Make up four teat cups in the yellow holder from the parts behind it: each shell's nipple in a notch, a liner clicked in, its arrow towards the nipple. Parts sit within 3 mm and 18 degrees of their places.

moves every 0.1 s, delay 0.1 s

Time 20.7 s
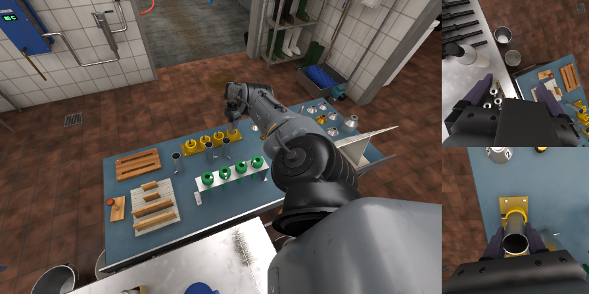C554 R517702439500600499548499413048e527595366 L373626247462590519520488597094e463619196 E417554

R500497500
R500487501
R499477500501502500500
R499470494501509500500
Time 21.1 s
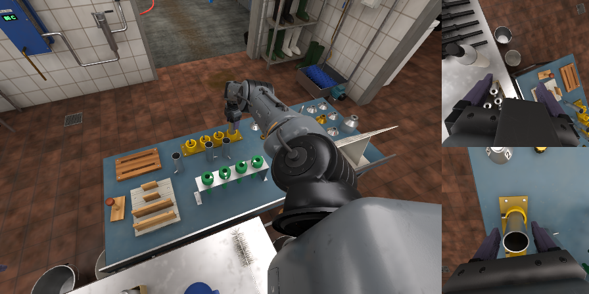C554 R517698439500600500548500412066e528587369 L373626246462590519520488597094e463619196 E417554

R497469484499517500500
R493479473499530500500
R490491465499543500500
R490497462499550500500
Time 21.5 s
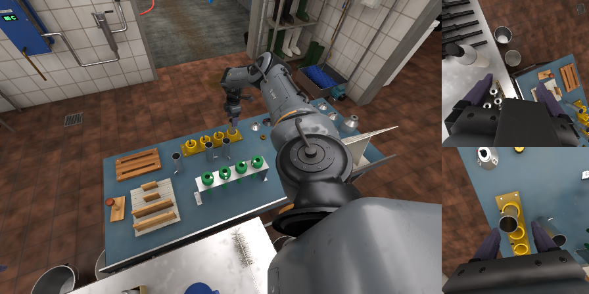C554 R515688431500600500514500401066e541574372 L373626247462590519520488597094e463619196 E417554

R490499462500552500500
R489501462500549500500
R489502463499543500500
R491504470499529500500
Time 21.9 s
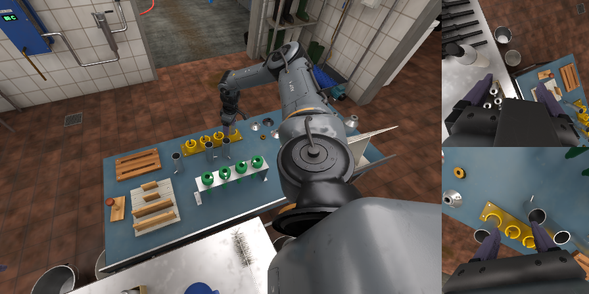C554 R510688414500600500443500418066e550570371 L373626246462590519520488597094e463619196 E417554

R494506479500515500500
R497506488
R499504495499501500500
R500502499
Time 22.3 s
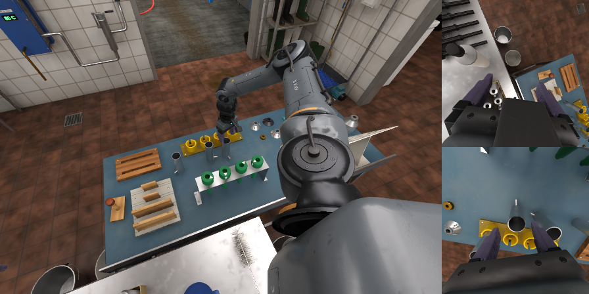C554 R508690406500600500427500431066e551569371 L373626246462590519520488597094e463619196 E417554

R500501500
R500501500
hold
hold
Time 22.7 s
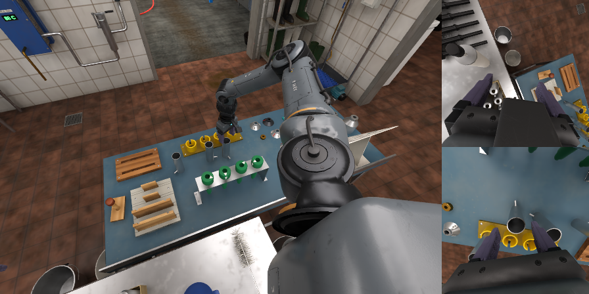C554 R508690406500600500427500431066e550570371 L373626246462590519520488597094e463619196 E417554

R500512499
R499524498
R499530498
R500528499500500500462
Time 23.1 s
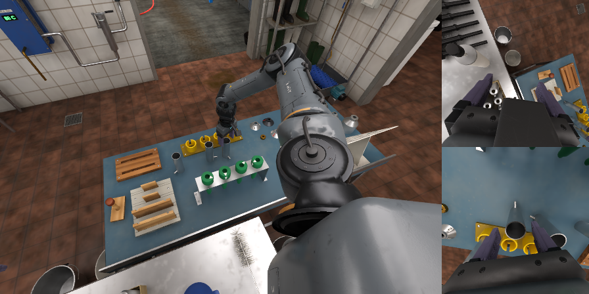C554 R508699405500600499427500431066e544573372 L373626246462590519520488597094e463619196 E417554

R501520500
R500511500
hold
hold
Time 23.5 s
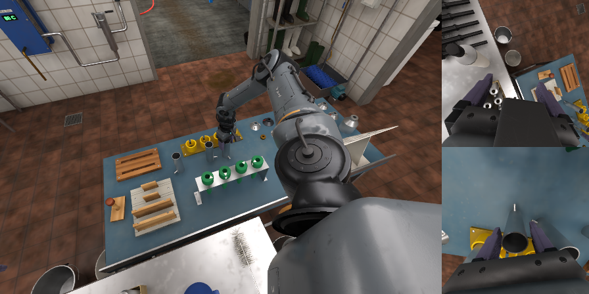C554 R508705405500600499427500431044e540575372 L373626246462590519520488597094e463619196 E417554

hold
hold
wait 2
R500491500
R500481500500499500500
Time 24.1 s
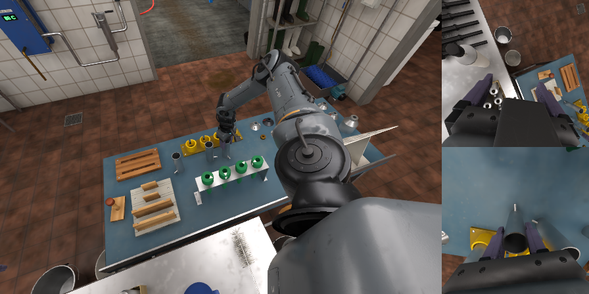C554 R508704405500600500428500431042e541575372 L373626246462590519520488597094e463619196 E417554

R501478501500491500500
R500479501500482500500
R499480500500473500500
R499481501500465500500
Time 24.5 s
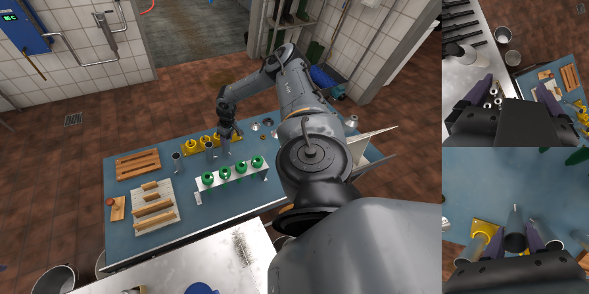C554 R508694405500600500447500415042e548571371 L373626246462590519520488597094e463619196 E417554

R499482503500460500500
R498483505500457500500
R496486509500454500500
R495490513499451500500
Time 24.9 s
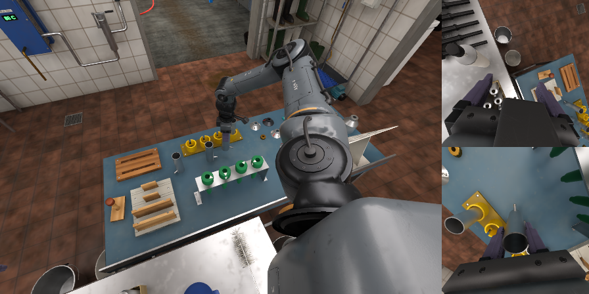C554 R507687408500600500509500400042e550569371 L373626246462590519520488597094e463619196 E417554

R494494515499450500500
R493496516500450501500
R494497517501450501500
R493498517501450500500
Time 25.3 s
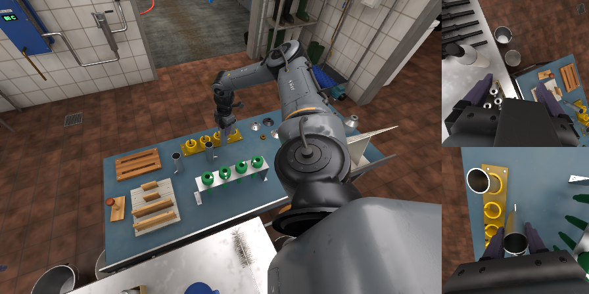C554 R504685414500600500575500434042e546570372 L373626246462590519520488597094e464619196 E417554

R493499518500451500500
R492500517500453500500
R494500517501456500500
R494500517500458500500
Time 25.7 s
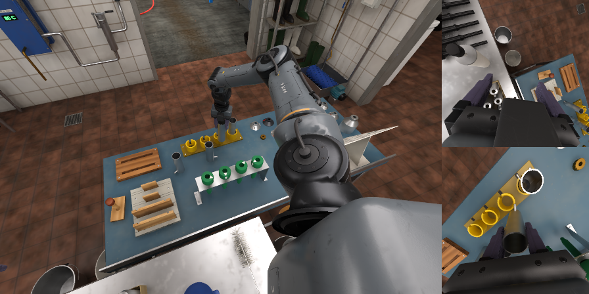C554 R501685422500600500600500499042e539574372 L373626246462590519520488597094e463619196 E417554

R493500517500462500500e478508500
R492501517501467500500
R493503516501479500500
R497506513500490500500
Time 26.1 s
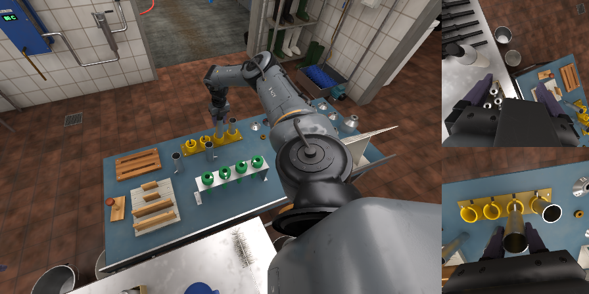C554 R498686429500600500589500545042e529578371 L373626247462590519520488597094e463619196 E417554

R498505508
R499503504
hold
R500500501
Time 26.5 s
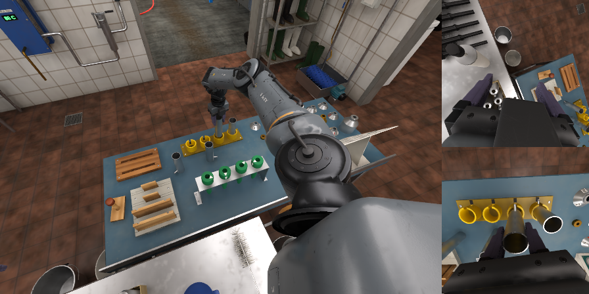C554 R498688431500600500588500547042e525581370 L373626246462590519520488597094e463619196 E417554

R500500500
hold
R500499500500499500500
hold
hold
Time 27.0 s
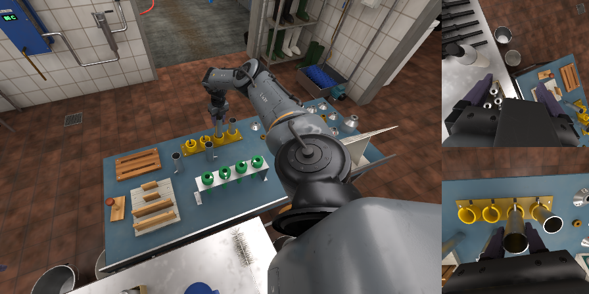C554 R498688431500600500588500548042e525581370 L373626246462590519520488597094e463619196 E417554

R500504500
R500509500
R499515500
R500519500
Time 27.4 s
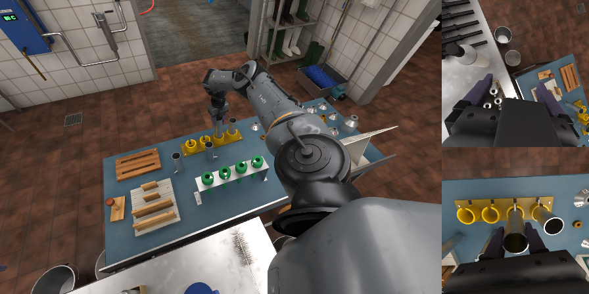C554 R498691431500600500588500548042e523584369 L373626246462590519520488597094e463619196 E417554

R500522501
R500522500
R500517500
R500510500
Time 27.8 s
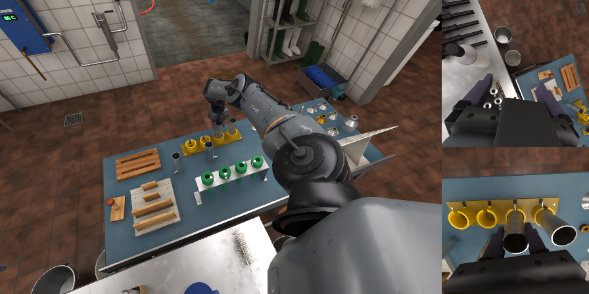C554 R498700431500600500588500548042e518593365 L373626246462590519520488597094e463619196 E417554

hold
hold
hold
R500502500500500500524
